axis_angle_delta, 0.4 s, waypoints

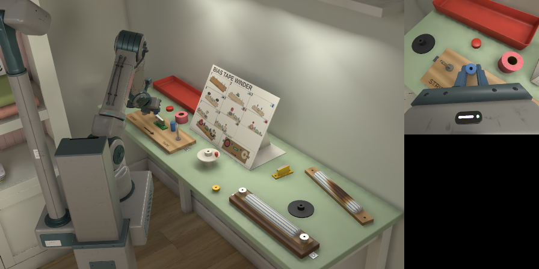R 672 -98 66, 67 -22 -71, -30 -95 1, 21. Base. Camera -1304 -387 1141, 85 4 -53, 0 -100 -6

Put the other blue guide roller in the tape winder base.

position: 0.0 0.2 -1.4; rotation: 0.39 0.92 0.07 0.8; gripper: 1.1
